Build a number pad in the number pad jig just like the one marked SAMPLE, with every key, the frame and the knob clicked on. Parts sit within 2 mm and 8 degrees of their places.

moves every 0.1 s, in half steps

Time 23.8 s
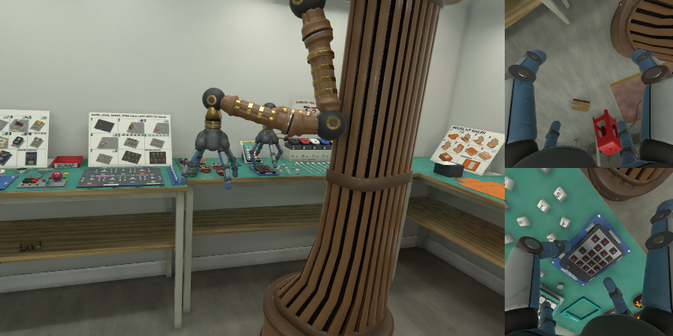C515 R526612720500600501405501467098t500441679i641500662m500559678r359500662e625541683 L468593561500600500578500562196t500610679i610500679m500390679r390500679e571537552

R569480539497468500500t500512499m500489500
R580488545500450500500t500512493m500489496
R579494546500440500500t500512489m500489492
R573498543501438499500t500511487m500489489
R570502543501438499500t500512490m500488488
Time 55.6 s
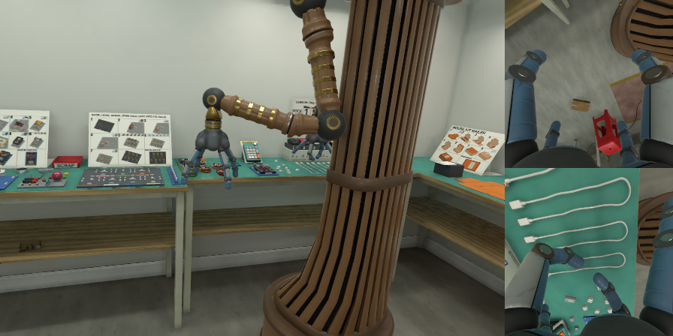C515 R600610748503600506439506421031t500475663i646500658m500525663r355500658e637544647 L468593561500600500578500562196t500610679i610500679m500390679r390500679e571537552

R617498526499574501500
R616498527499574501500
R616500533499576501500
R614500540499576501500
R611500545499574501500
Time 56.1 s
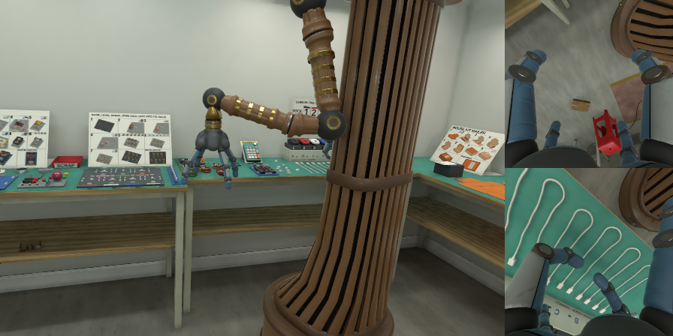C515 R635610757503600501401503489031t500475663i646500658m500525663r355500658e638544652 L468593561500600500578500562196t500610679i610500679m500390679r390500679e571537552

R610500550499572501500
R607498552500570500500
R605498554501568501500
R605498554501566501500
R605498554501562501500
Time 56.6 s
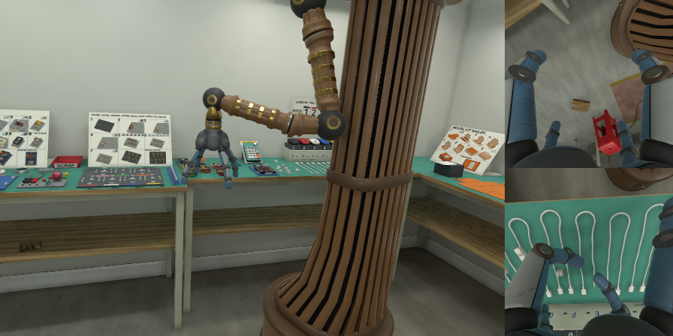C515 R665611771500600499416501555031t500475663i646500658m500525663r355500658e642544670 L468593561500600500578500562196t500610679i610500679m500390679r390500679e571537552

R604498555503556500500
R604498555501552499500
R605496554501548499500e541480574
R605496554503540500500
R607498552503526500500
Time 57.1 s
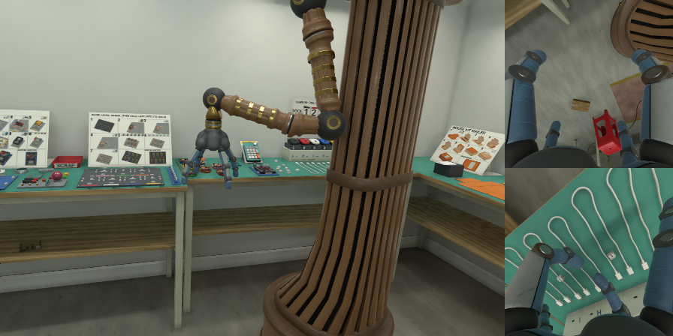C515 R695611787499600500452500588031t500475663i646500658m500525663r355500658e653538692 L468592561500600500578500562196t500610679i610500679m500390679r390500679e571537552

R601502552501514499500
R590516546503506497500
R574530539
R545540520
R515538507
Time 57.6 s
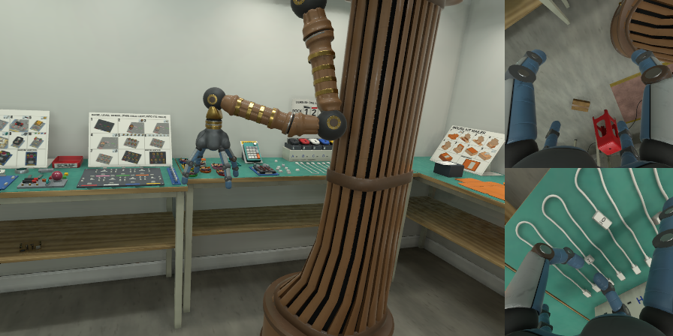C515 R717617798498600500459499591031t500475663i646500658m500525663r354500658e666528710 L469592561500600500578500562196t500610679i610500679m500390679r390500679e571537552

R501524499
hold
hold
hold
R499498499500500500500
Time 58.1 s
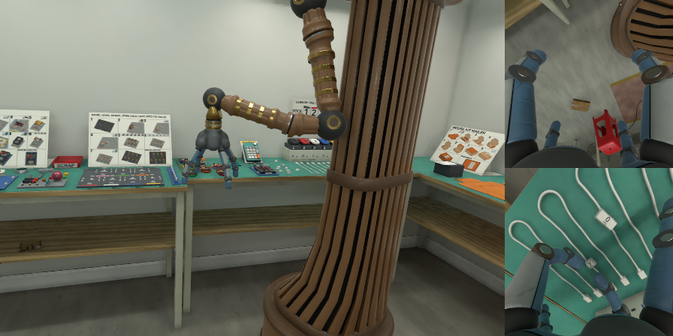C515 R717621798500600501458499591031t500475663i646500658m500525663r355500658e666528710 L469592561500600500578500562196t500610679i610500679m500390679r390500679e571537552

hold
hold
hold
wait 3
R499498496
hold
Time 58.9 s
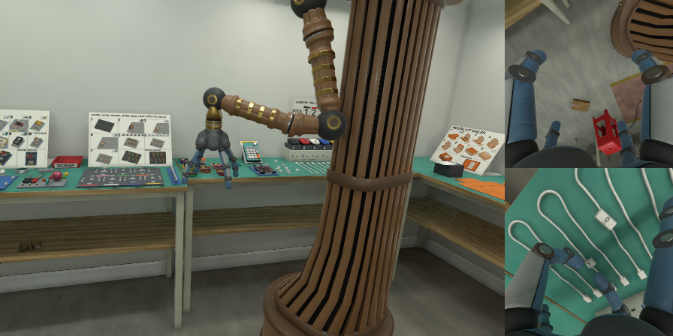C515 R717621798499600501458499591031t500475663i646500658m500525663r354500658e666528710 L469592561500600500578500562196t500610679i610500679m500390679r390500679e571537552

R500496497
hold
R499498499
R497504500499498499500
R496508504
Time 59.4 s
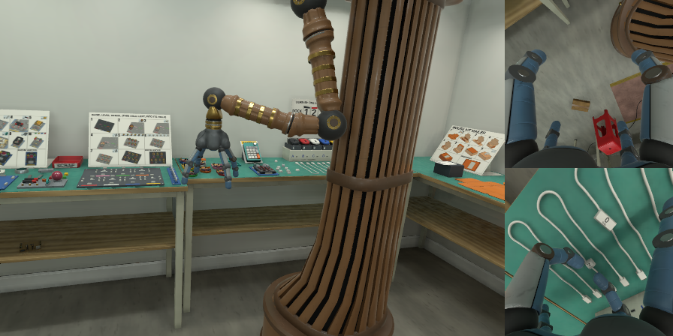C515 R717621798500600500458500591031t500475663i646500658m500525663r355500658e666528710 L469592561500600500578500562196t500610679i610500679m500390679r390500679e571537552

R497508503
R499508499
R499508496
R500506497
R500502497
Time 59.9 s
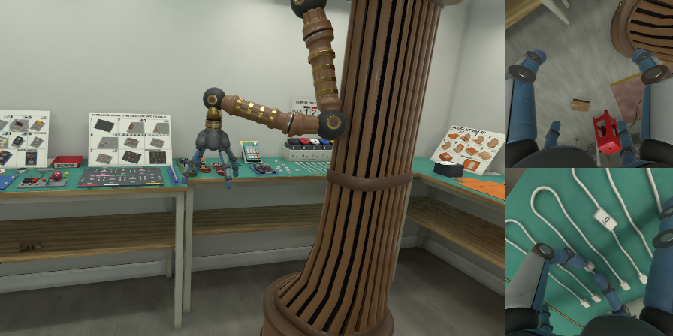C515 R717624799500600500457500590031t500475663i646500658m500525663r355500658e666527712 L469592561500600500578500562196t500610679i610500679m500390679r390500679e571537552

R500500497
hold
hold
Rt500502500m500497500
Rt500505500m500495500
Rm500495500
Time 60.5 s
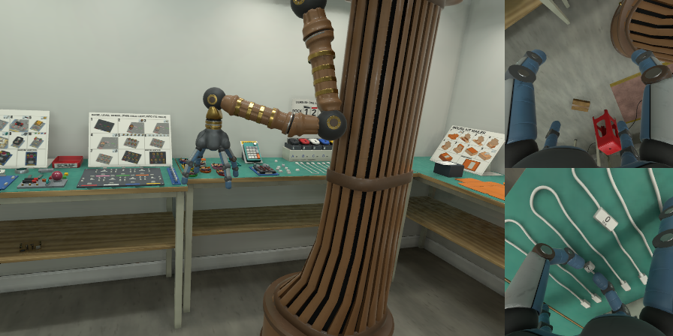C515 R717624799500600500457500590029t500476663i646500658m500524663r354500658e666527712 L469592561500600500578500562196t500610679i610500679m500390679r390500679e571537552

Rt500505500m500495500
Rt500505500m500495500
Rt500505500m500495500
Rt500505500m500494499
Rt500505500m500494499
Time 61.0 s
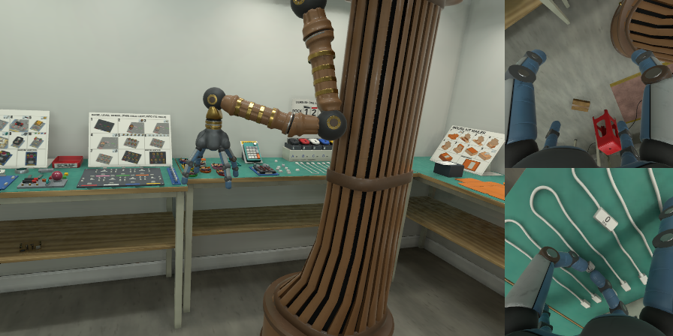C515 R717624799500600500457500590013t500484663i646500658m500517663r354500658e666527712 L469592561500600500578500562196t500610679i610500679m500390679r390500679e571537552

Rt500505500m500495500
Rt500500499m500499499
Rt500502497i498500502m500496496r503500503
Ri494500505r507500505
Rt500504498i492500506m500495497r508500506
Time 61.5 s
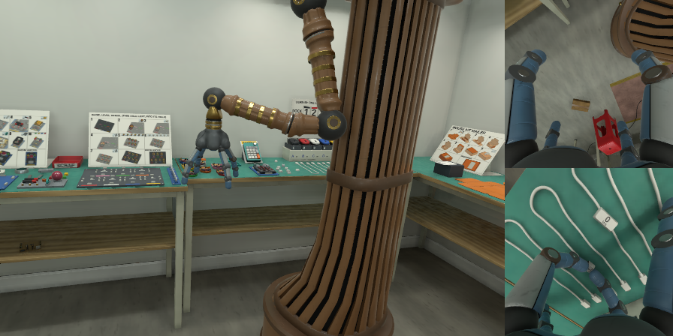C515 R717624799500600500457500590009t500486663i644500659m500514663r357500660e666527712 L469592561500600500578500562196t500610679i610500679m500390679r390500679e571537552

Ri493500506r508500506
Ri492500506r506500504
Rt500503498i492500506r505500504
Ri496500503r506500504
Ri497500502
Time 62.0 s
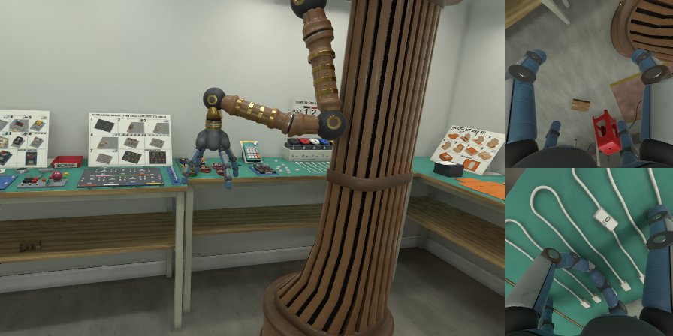C515 R717624799500600500457500590009t500486663i633500668m500515663r367500667e666527712 L469592561500600500578500562196t500610679i610500679m500390679r390500679e571537552

Ri498500501r506500504
R500496497
R500488497i498500501r504500503
R497476497i497500502
R482458490
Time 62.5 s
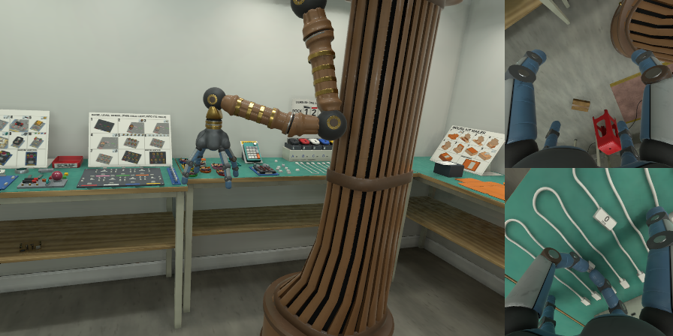C515 R717622799500600500457500590009t500486663i630500670m500515663r373500671e666528711 L469592561500600500578500562196t500610679i610500679m500390679r390500679e571537552

R459446481500498500500
R432448471500494500500
R411458461500490500500
R397476455499480501500
R392492452499466501500
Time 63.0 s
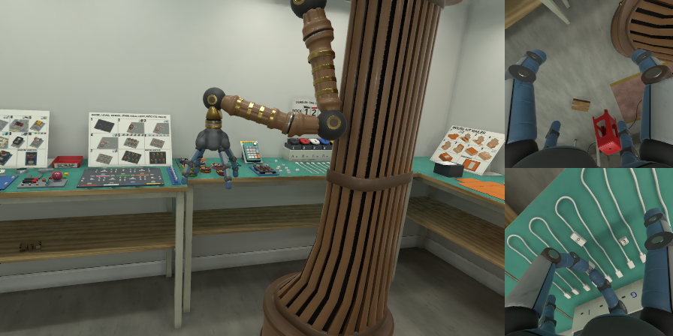C515 R697610791501600501449500586009t500486663i628500671m500515663r374500672e654537695 L468592561500600500578500562196t500610679i610500679m500390679r390500679e571537552

R390500453499458501500
R390500453499452501500
R392500452499446501500
R392500452499444501500
R390500453499440501500
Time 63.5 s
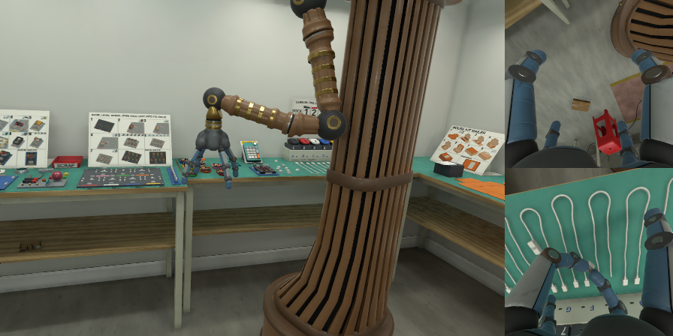C515 R670610780501600501419500558009t500486663i628500671m500515663r374500672e644543676 L469592561500600500578500562196t500610679i610500679m500390679r390500679e571537552

R392500452499436501500
R392500452499434501500
R393500453499434501500
R396500453499432501500
R396500453499430501500
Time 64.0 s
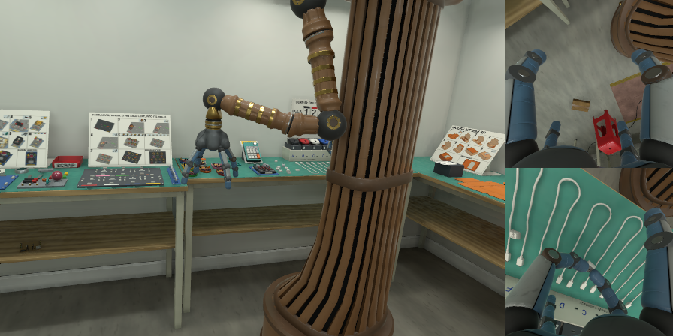C515 R636610766501600500400501492009t500486663i628500671m500515663r374500672e638544662 L468593561500600500578500562196t500610679i610500679m500390679r390500679e571537552

R393500453499430501500
R393500453499430501500
R395498455500430503500
R395500452500430503500
R396500453499432501500e492500489
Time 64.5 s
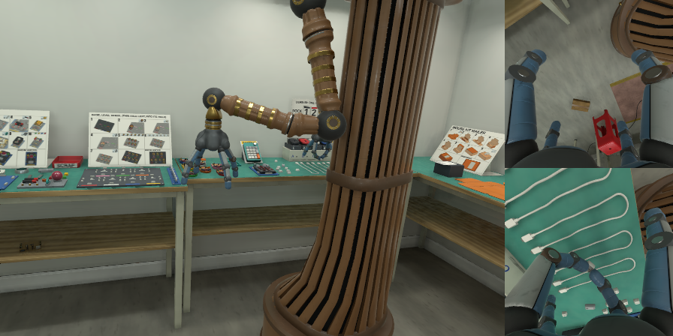C515 R606611754501600501428501430009t500486663i628500671m500515663r374500672e637544654 L468593561500600500578500562196t500610679i610500679m500390679r390500679e571537552

R395498455499432501500
R395498455499434501500
R395500452500438503500
R397500455500442503500
R397498455499444501500
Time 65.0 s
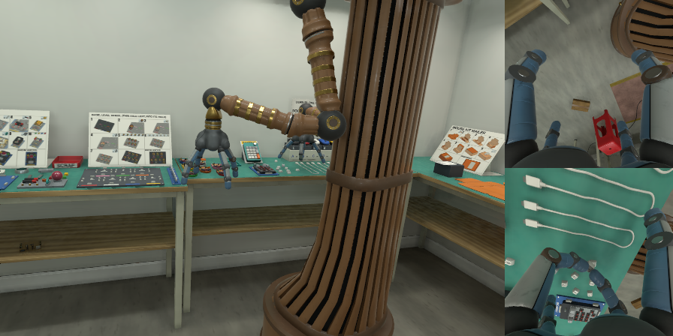C515 R579611742501600500478501403009t500486663i628500671m500515663r374500672e635544656 L468593561500600500578500562196t500610679i610500679m500390679r390500679e571537552

R395498455499448501500
R395500455500454503500
R395500455500458503500
R395498455500464503500
R395498455500478503500
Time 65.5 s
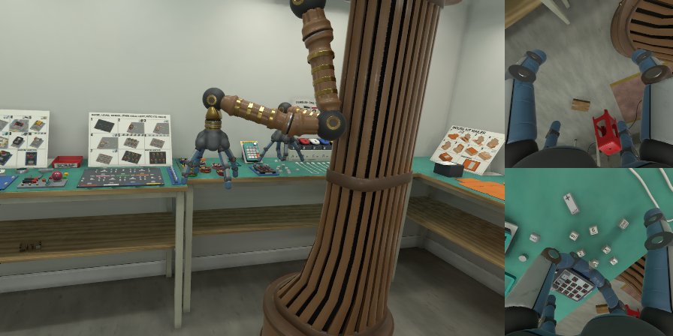C515 R546611729501600501527500404009t500486663i628500671m500515663r374500672e630544668 L468593561500600500578500562196t500610679i610500679m500390679r390500679e571537552

R397500455499490501500
R404506459
R416512465499500504500
R435516474
R458516482
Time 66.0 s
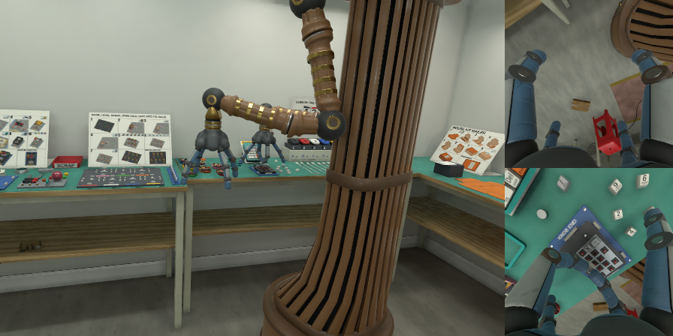C515 R521614719501600501533500405009t500486663i628500671m500515663r374500672e617540681 L468593561500600500578500562196t500610679i610500679m500390679r390500679e571537552

R480510491
hold
hold
hold
hold
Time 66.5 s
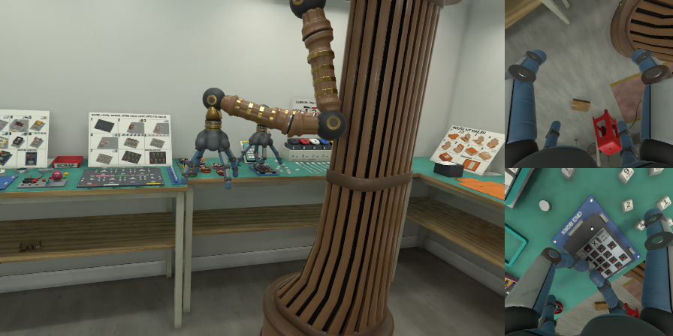C515 R518615717500600500532500405009t500486663i628500671m500515663r374500672e616539683 L468593561500600500578500562196t500610679i610500679m500390679r390500679e571537552

hold
hold
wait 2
R504500501
R506500503
R504500501
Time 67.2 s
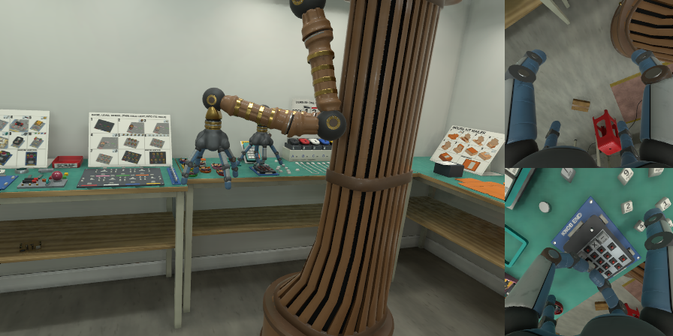C515 R518615718500600500532500405009t500486663i628500671m500515663r374500672e616539682 L468593561500600500578500562196t500610679i610500679m500390679r390500679e571537552

hold
hold
R501504501
R501510504500502500500
R501510504
R501508501e498496510
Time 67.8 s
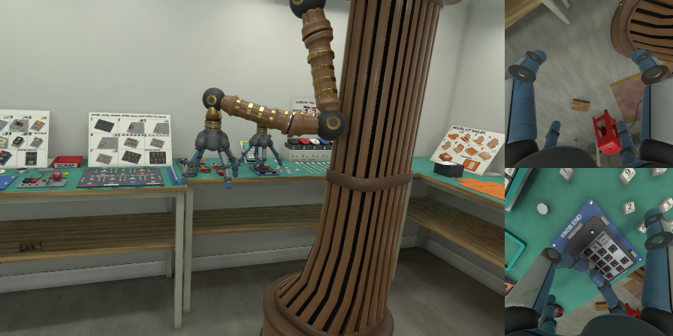C515 R518617719500600500531500405009t500486663i628500671m500515663r374500672e616539683 L468593561500600500578500562196t500610679i610500679m500390679r390500679e571537552

R501506499
R503504500
R503502500
hold
hold
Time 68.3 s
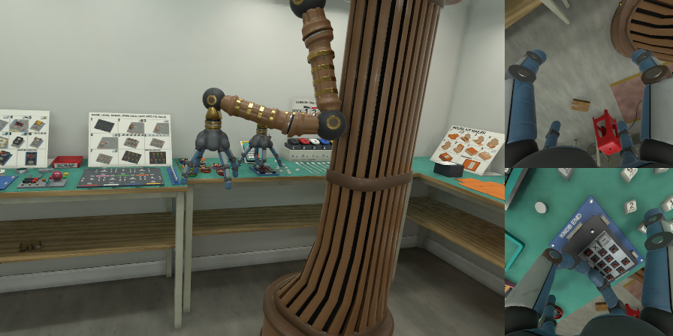C515 R518618718500600500531500405004t500489661i628500671m500512662r374500672e616539684 L468593560500600500578500562196t500610679i610500679m500390679r390500679e571536552

hold
hold
R503498500
hold
hold
hold
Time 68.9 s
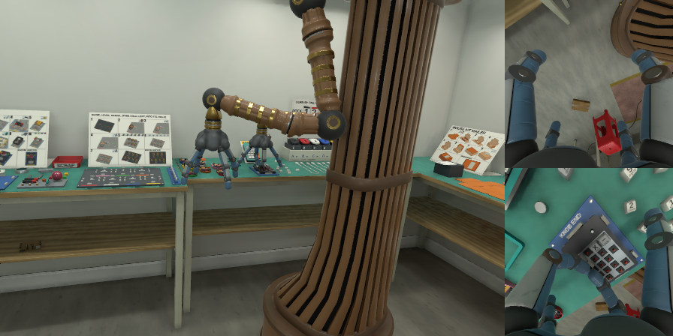C515 R518618718500600500531500405003t500489661i628500671m500512661r374500672e616539684 L468593561500600500578500562196t500610679i610500679m500390679r390500679e571537552

hold
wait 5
Rt500499500i502500498m500499499r498500498
Rt500493501i509500493m500505500r490500493
Rt500488501i515500489m500511501r484500489
Rt500488502i517500488m500512502r483500487
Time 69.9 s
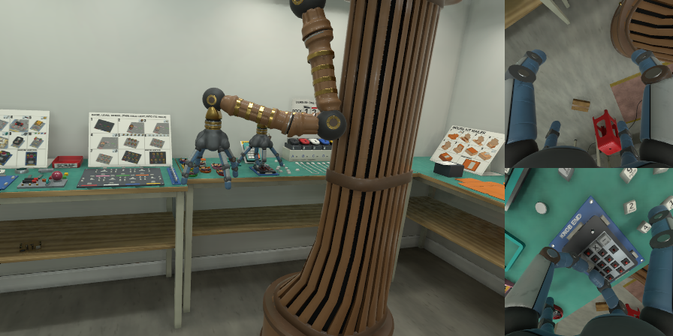C515 R518618718500600500531500405013t500483662i635500666m500515661r365500666e616539684 L468593561500600500578500562196t500610679i610500679m500390679r390500679e571536552

Rr489500492
Rm500505501r494500495
Rt500498500
hold
Rr498500498
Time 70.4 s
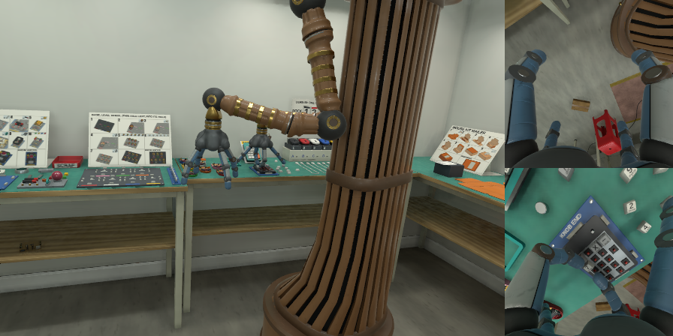C515 R518618718500600500531500405030t500475663i646500658m500525663r356500659e616539684 L468593561500600500578500562196t500610679i610500679m500390679r390500679e571536552

R503496500
R500490506501500501500r497500497
R498486513504500501500
R495488521508500503500
R493492532514500506500
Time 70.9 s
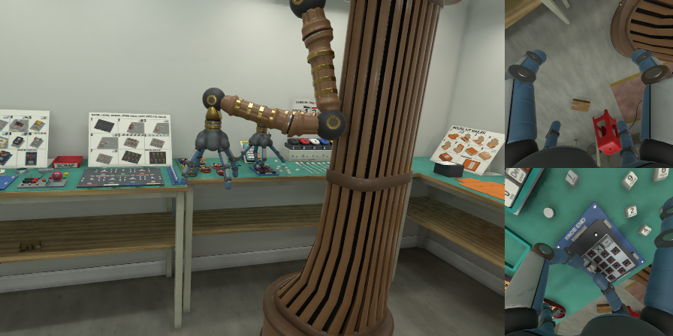C515 R517616721499600503531504405030t500475663i646500658m500525663r356500660e616539684 L468593561500600500578500562196t500610679i610500679m500390679r390500679e571536552

R493498527513500504500
R498502510
R501506501
R503508500
R503510500
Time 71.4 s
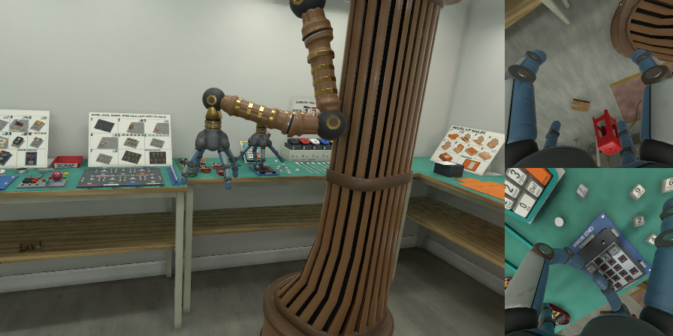C515 R516617725497600509531509405030t500475663i646500658m500525663r357500660e616539684 L468593561500600500578500562196t500610679i610500679m500390679r390500679e571536552

R504510499
R504510499
R503512500
Rm500503503
R503508503m500504504
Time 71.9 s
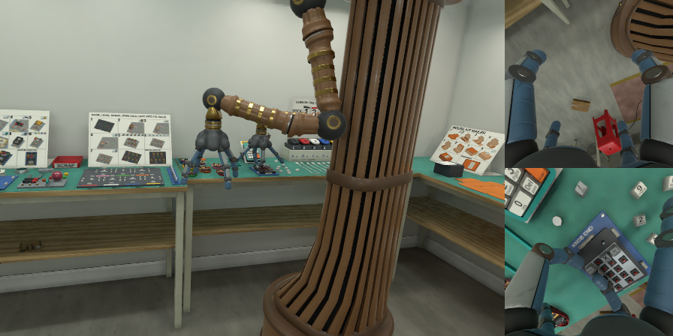C515 R516619725497600509531509405028t500475663i646500658m500522660r357500660e616538684 L468593560500600500578500562196t500610679i610500679m500390679r390500679e571536552

Rm500504505
R503508500m500505506
Rm500506507
R503498500
R504484501m499507508
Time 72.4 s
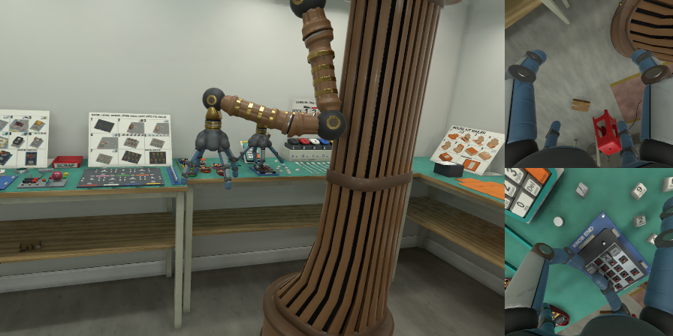C515 R516618725497600509531509405030t500475663i646500658m500524663r357500660e616538684 L468593561500600500578500562196t500610679i610500679m500390679r390500679e571537552

R518470502m499507506
R540458506m500503502
R571464515500506500500m500498497
R600482523500516500500m500496496
R616494527500528500500
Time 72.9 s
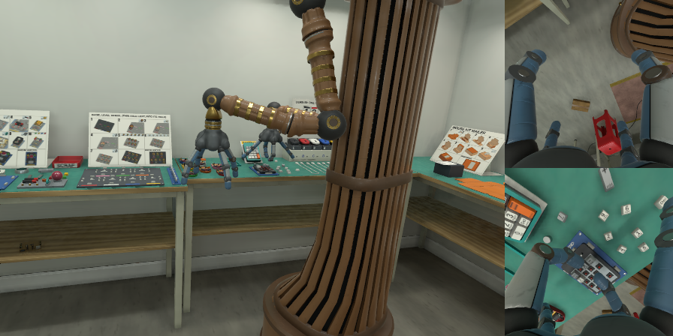C515 R533610729497600509523509403032t500475663i646500658m500526664r357500660e625542674 L468593561500600500578500562196t500610679i610500679m500390679r390500679e571536552

R620498528499544499500m500498498
R618500530499556499500
R618502530499564496500
R620502528497570497500
R620500528499576499500
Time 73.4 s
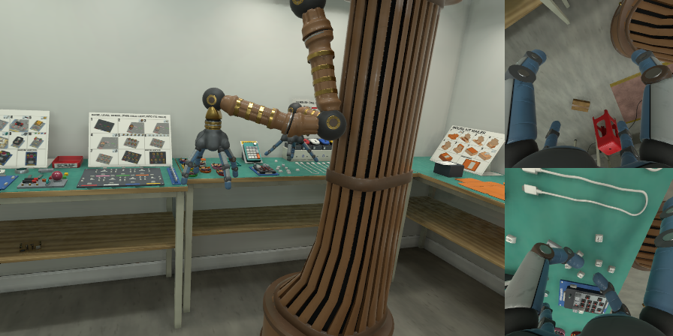C515 R566610736501600507465507406031t500475663i646500658m500525663r357500660e635544656 L468593561500600500578500562196t500610679i610500679m500390679r390500679e571537552

R620500528499580499500
R620500528497582500500
R618500530497586500500
R620500531497588500500
R617500537499588501500e492498491
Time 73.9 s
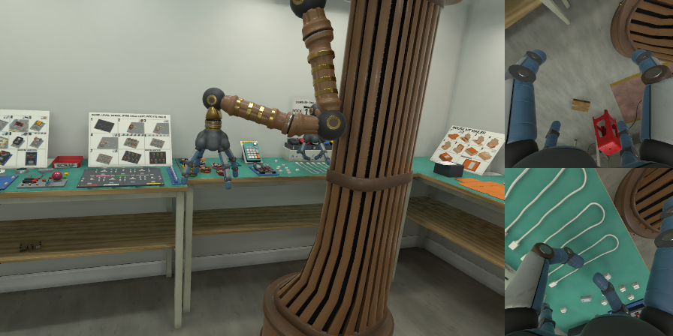C515 R598610744503600502408504461031t500475663i646500658m500525663r357500660e637544647 L468593561500600500578500562196t500610679i610500679m500390679r390500679e571537552

R614500542500588500500e489500506
R610500550500586500500
R605500557499584501500
R605498562500582503500
R604498564501580501500
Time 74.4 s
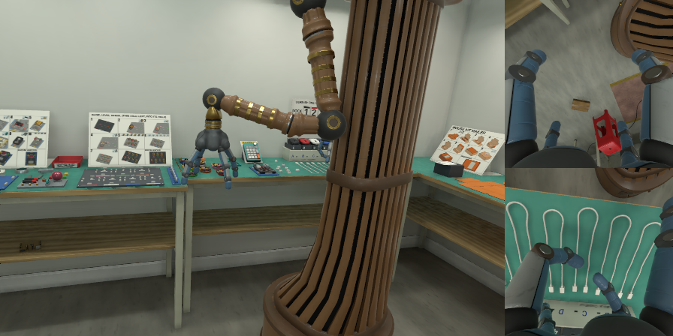C515 R628610759501600500409501542031t500475663i646500658m500525663r357500660e636544654 L468593561500600500578500562196t500610679i610500679m500390679r390500679e571537552

R602498562500574500500
R602498562501570501500
R602498562503564500500
R602498562503556500500
R602498562503544500500
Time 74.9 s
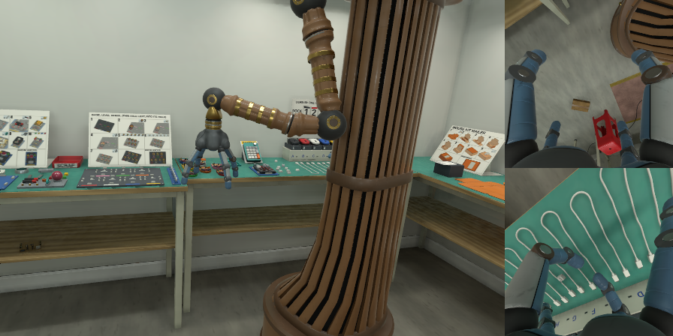C515 R657610777500600500451500587031t500475663i646500658m500525663r357500660e642543672 L468593561500600500578500562196t500610679i610500679m500390679r390500679e571537552

R602498562503532500500
R595510558501518499500
R581526549501506499500
R556538535
R527542516
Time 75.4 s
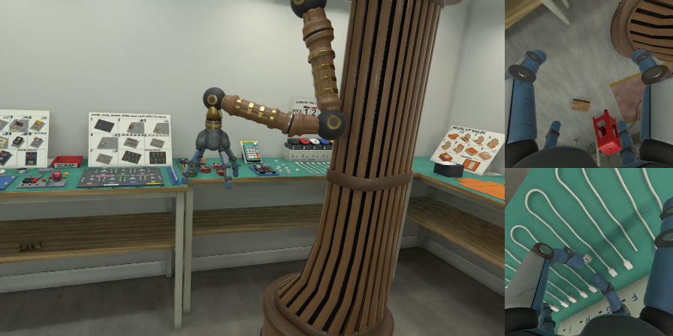C515 R678617790499600500462500592031t500475663i646500658m500525663r357500660e649539690 L469592561500600500578500562196t500610679i610500679m500390679r390500679e571537552

R507530502
R499512496
hold
hold
hold
